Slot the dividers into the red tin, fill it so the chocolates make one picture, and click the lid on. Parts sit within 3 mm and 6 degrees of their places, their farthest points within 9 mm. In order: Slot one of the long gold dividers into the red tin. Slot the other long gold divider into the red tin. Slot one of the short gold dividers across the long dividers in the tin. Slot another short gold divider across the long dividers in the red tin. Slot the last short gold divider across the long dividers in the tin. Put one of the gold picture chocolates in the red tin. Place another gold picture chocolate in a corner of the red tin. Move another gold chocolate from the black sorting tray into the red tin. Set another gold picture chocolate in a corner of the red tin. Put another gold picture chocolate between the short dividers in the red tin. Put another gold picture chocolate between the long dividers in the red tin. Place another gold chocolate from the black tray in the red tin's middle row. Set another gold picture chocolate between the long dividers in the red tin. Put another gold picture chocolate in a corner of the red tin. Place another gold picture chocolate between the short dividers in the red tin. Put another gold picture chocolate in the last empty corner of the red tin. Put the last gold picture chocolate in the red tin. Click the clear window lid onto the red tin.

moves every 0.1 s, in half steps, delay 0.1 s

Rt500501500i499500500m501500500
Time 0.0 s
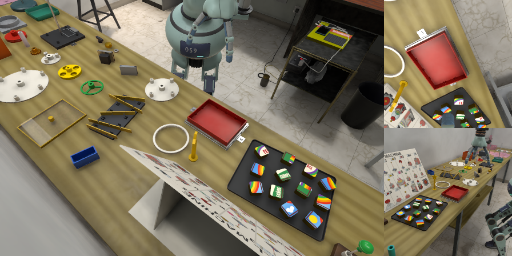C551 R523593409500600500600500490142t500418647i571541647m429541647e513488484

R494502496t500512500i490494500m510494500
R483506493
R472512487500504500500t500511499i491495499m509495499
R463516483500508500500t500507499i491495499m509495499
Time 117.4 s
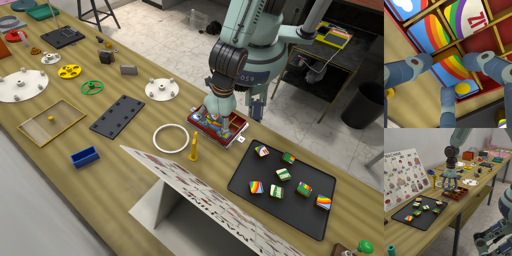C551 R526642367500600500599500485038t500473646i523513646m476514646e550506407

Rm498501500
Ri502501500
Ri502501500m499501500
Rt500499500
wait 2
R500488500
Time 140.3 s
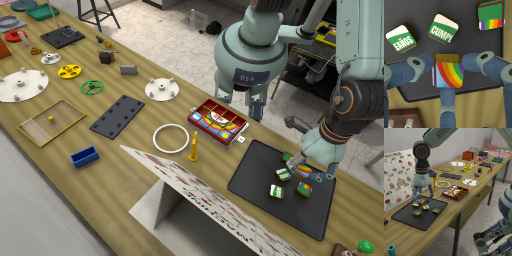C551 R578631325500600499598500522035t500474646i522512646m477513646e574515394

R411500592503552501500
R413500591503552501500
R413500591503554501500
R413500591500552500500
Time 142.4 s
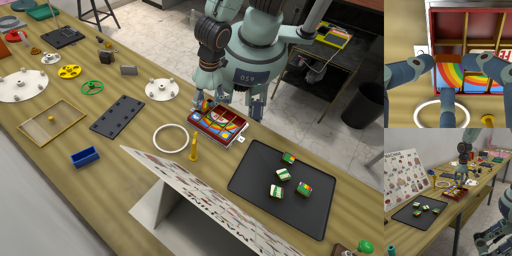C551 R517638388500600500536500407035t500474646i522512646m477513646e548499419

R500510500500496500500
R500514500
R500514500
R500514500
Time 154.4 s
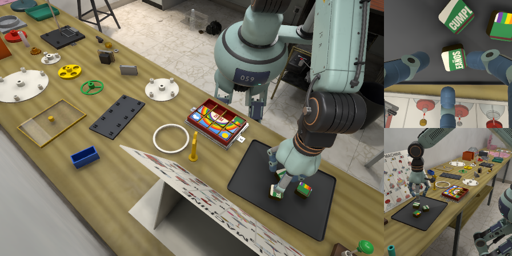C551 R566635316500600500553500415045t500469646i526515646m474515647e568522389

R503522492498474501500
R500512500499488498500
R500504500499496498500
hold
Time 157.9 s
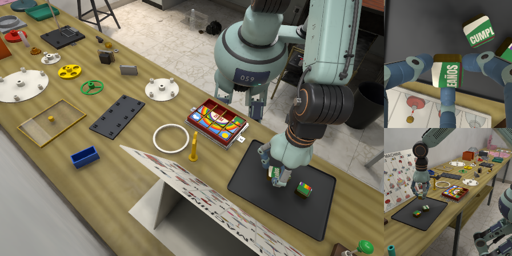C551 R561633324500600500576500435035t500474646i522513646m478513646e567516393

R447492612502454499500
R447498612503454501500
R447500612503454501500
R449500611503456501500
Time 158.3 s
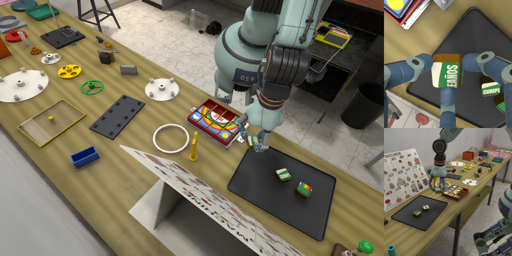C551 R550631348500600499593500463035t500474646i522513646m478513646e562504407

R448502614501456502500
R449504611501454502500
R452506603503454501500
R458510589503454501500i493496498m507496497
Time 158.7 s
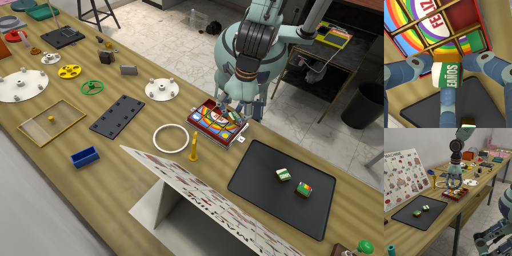C551 R539631373500600499600500497035t500474646i522513646m478513646e559496418

R467518569500456500500
R478524546500460500500
R487524524503472501500
R497520508503484501500
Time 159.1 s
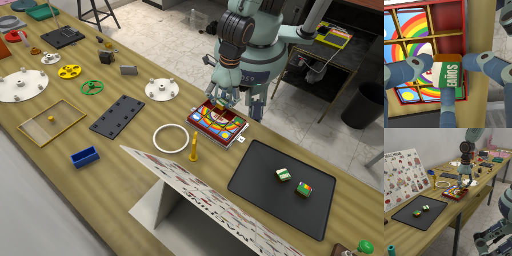C551 R531635389500600499596500529035t500474646i522513646m478512646e556495422

R500512500
R500504500
hold
hold
R500502500
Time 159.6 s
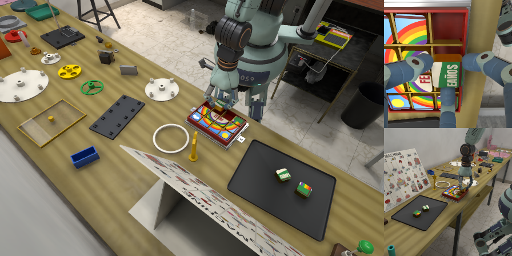C551 R531638390500600500593500535035t500474646i522513646m478512646e554497420

R502506499
R502510499
R500512500
R499514498
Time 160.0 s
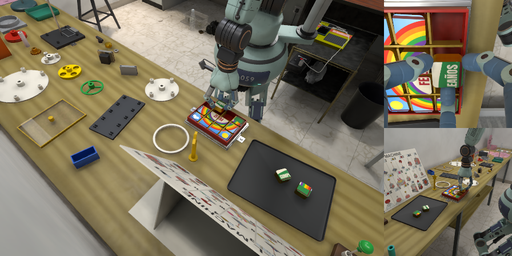C551 R531639390500600500594500535035t500474646i522513646m478512646e554497419

R499514498
R500512500
R501508502t500504498i495496498m505497498
Rt500502499i498499499m502499499
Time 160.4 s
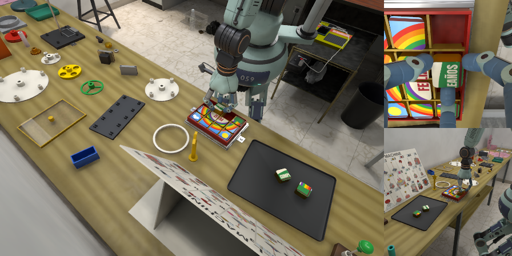C551 R531642390500600500594500535036t500474646i522513646m478512646e552499417

Rt500499500i501501500m499501500
Rt500497500i503502500m497502500
Rt500497500
hold
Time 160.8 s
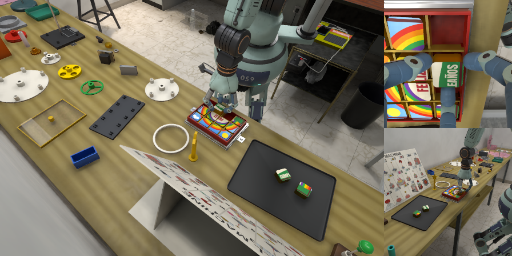C551 R531642390500600500594500535040t500472646i524514646m476514646e552499416

Ri502501500m498501500
hold
Rt500499500i501501500
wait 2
R499488498
R502474495
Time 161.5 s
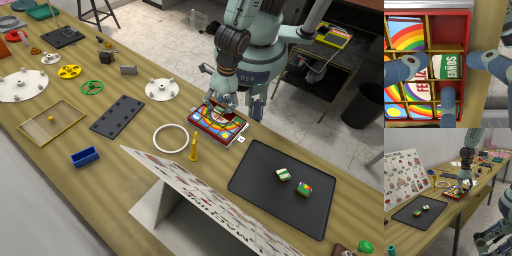C551 R531642390500600500594500535045t500469646i526515647m474515646e552499416

R515462481
R531458458
R551464431
R566474411
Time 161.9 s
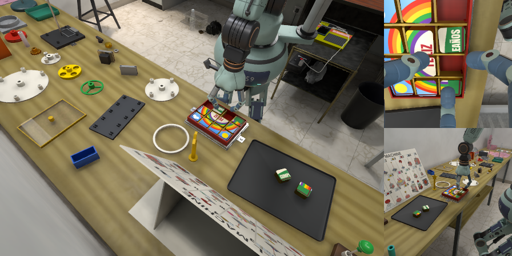C551 R535634383500600500594500535045t500469646i526515647m474515646e557496421

R574484400
R574494400
R575498397
R576500395
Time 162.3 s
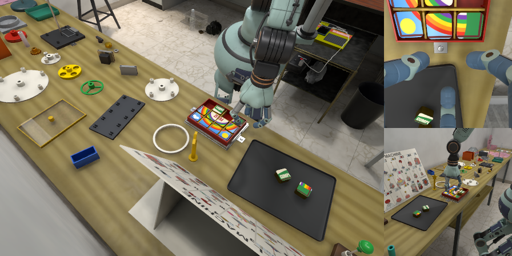C551 R551631362499600501594500535045t500469646i526515647m474515646e563498415

R575500397
R575502397
R575504397
R574506400
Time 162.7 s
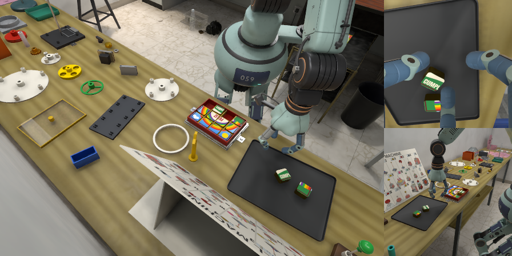C551 R568631339499600501594500535045t500469646i526515647m474515646e569506403

R570510406
R562516417
R547524435497498499500
R532530456
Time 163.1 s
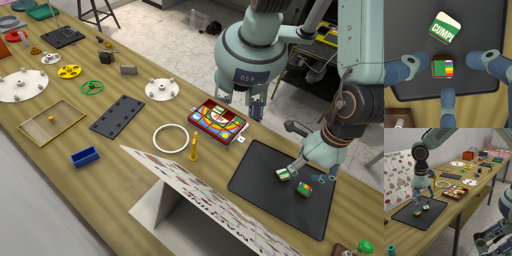C551 R583633320499600501594500535045t500469646i526515647m474515646e576518391

R514528478
R504524494
hold
R498504501
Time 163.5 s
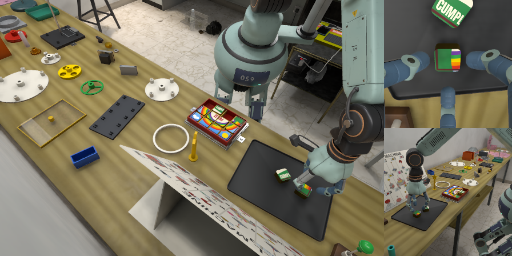C551 R586639316500600500593500536045t500469646i526515647m474515646e578525386

hold
hold
R500504500
R500510500
R500516500
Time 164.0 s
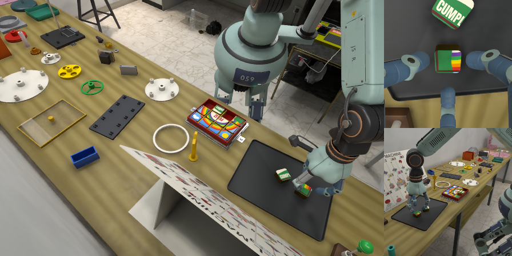C551 R585639316500600500593500536045t500469646i526515647m474515646e578525386

R499522498
R499524498
R500524500
R500518500
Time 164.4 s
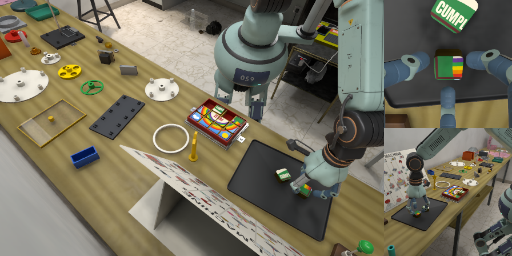C551 R585644316500600500593500536045t500469646i526515647m474515646e578528385

R500512500
hold
hold
Rt500504500i496498500m504498500
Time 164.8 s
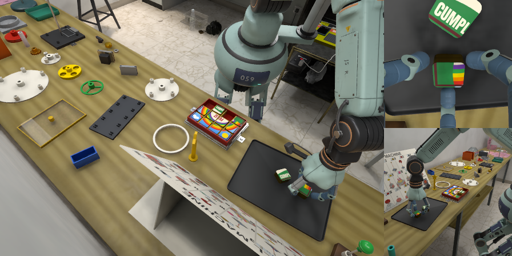C551 R585647316500600500593500536045t500469646i526515647m474515646e578529384

hold
Ri496498500
Rt500503500i496497500m504498500
Rt500504501i500499500m499500500
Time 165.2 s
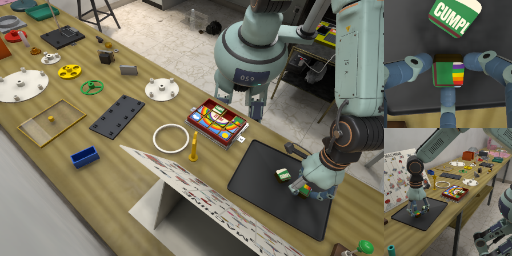C551 R585647316500600500593500536037t500473646i523513647m477513647e578529384

Rt500499500i498499499m501499499
Rt500503499i494497498m505497498
R500502500t500505497i490495496m509495496
Ri491495497m509496497
hold
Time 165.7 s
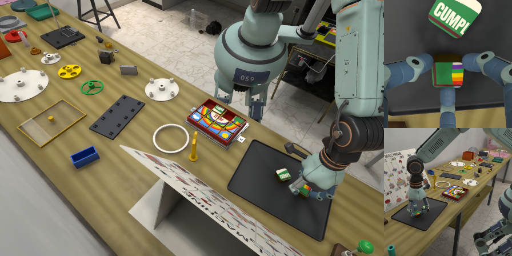C551 R585647316500600500593500536036t500474646i522513646m478513646e578529384

hold
R500488500m507496498
R499474503
R496456506
R491446513500504500500
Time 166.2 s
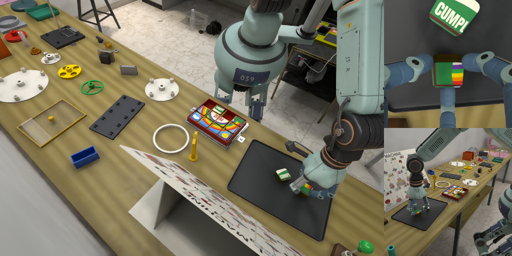C551 R585644316500600500593500536036t500474646i522513646m478512646e578528385

R475450532500514500500
R462462550502526499500
R456472557502544499500
R454482560500558500500
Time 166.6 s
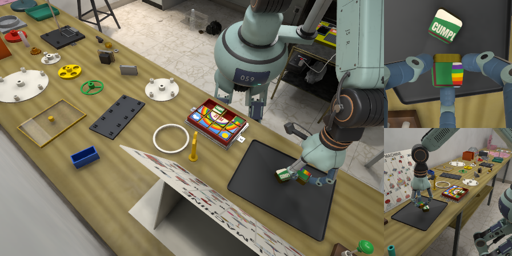C551 R580634322500600500597500526035t500474646i522513646m477512646e575518392

R452490561501568502500
R453492563503574501500
R453496563502576499500
R451498564500576500500
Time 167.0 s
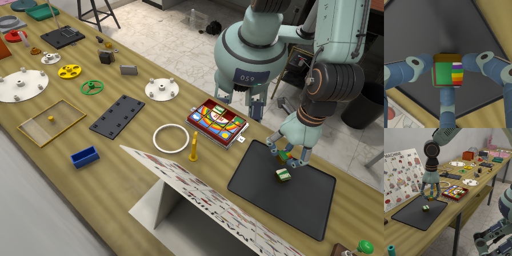C551 R570631336500600500597500477035t500474646i522513646m477512646e570509400

R451498564500576500500
R453498563502576499500
R453500563503576501500
R452500561503576501500
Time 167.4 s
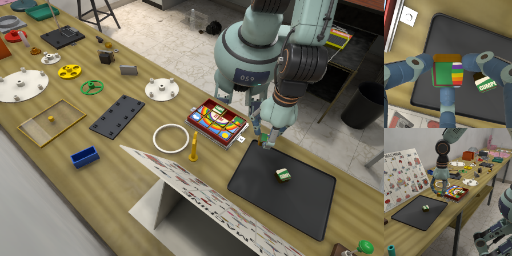C551 R559631350500600499569499428035t500474646i522513646m477512646e566503408

R453500563500576500500
R451500564500576500500
R451500564503576501500
R452500561503576501500
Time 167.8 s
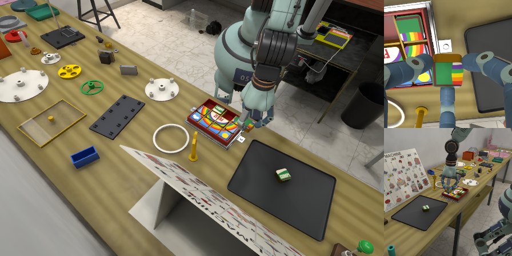C551 R549631363500600499518499402035t500474646i522513646m477512646e563498414

R452502561500576500500
R453502563500576500500
R453502563501576502500
R452502561501574502500
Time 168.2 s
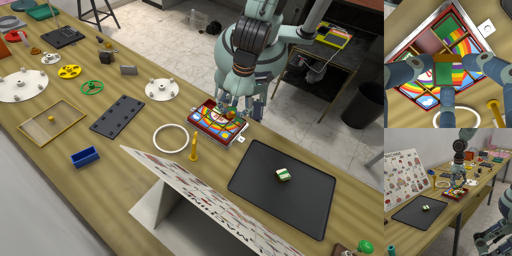C551 R538631377501600499461500408035t500474646i522513646m477512646e559495420

R452506561500572500500
R455510559502570499500
R463518551503560501500
R471524536501548502500i493495497m508497497
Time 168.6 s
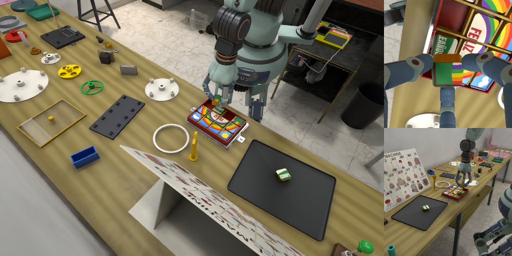C551 R528632390501600499419500442035t500474646i522513646m477512646e555494424

R485524520501530502500
R496518506500514500500
R500512500
hold
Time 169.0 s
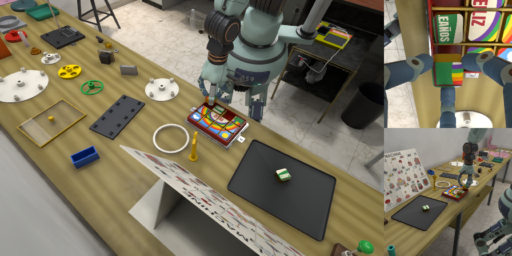C551 R524637395500600500407500464035t500474646i522512646m478513646e551496422

hold
hold
R500502500
R500504500
R500510500501502502500
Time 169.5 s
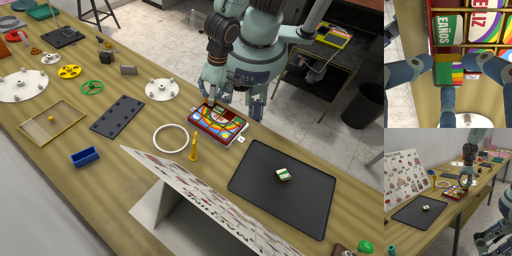C551 R524638395500600500407500464035t500474646i522512646m478513646e551496422

R500514500
R500514500
R500514500i492497497
R500510500
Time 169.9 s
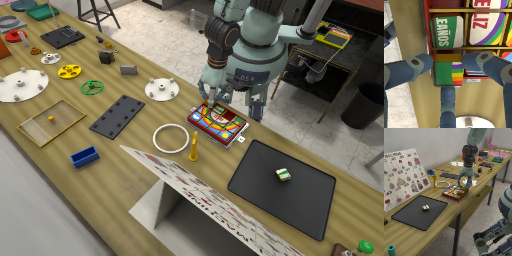C551 R524640395499600500406499465035t500474646i522512646m478513646e549498420

R500506500t500504499i494497498m505497498
Rt500501499i498499499m502499499
Rt500499500i501500500m499501500
Rt500497500i503501500m497502500
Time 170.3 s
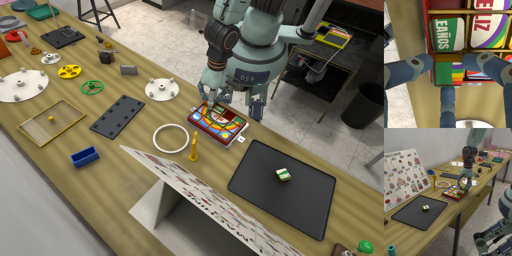C551 R524642395499600500406499465036t500473646i522513646m478513646e549499419

Rt500497500
hold
Ri502502500
Rm499501500
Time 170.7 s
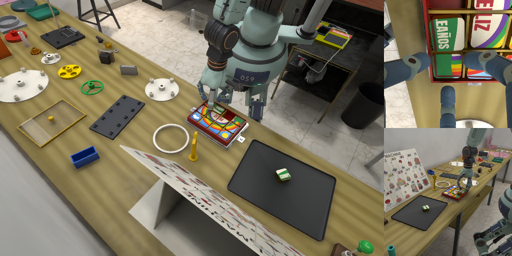C551 R524642395499600500406499465043t500470646i526514647m475514646e549499419

Rt500499501
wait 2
R500488500m499500500
R501476497
R512464483499502498500
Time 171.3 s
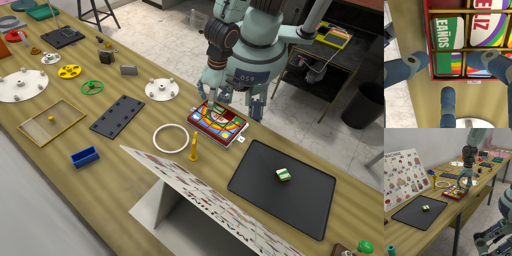C551 R524640395499600500406499465045t500469647i526515647m474515646e549498419

R528458462499506498500
R547464435500512500500
R559474416500518500500
R568484405500520500500
